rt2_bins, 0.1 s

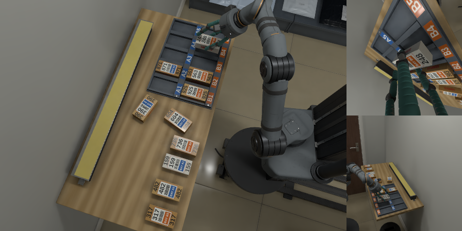R 444 -358 41, 54 -12 -83, -81 20 -56, 68. Camera 516 374 1028, 3 -34 -94, -99 -10 0

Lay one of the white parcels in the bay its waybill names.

0 128 126 120 128 128 128 125
